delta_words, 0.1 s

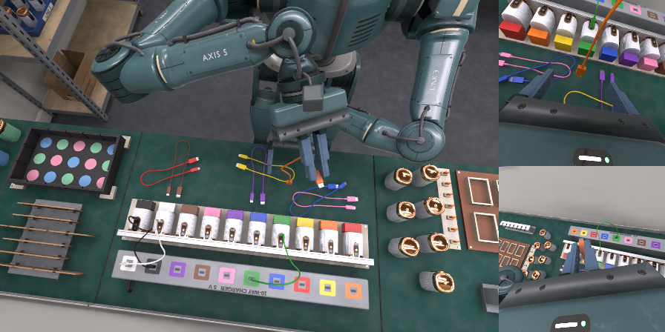R 108 420 145, 25 65 -72, -95 1 -31, 11. L 108 739 253, -8 62 -78, -99 0 11, 100. Base. Camera 825, -1 94 34, 100 1 0

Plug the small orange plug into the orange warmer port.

R close 11
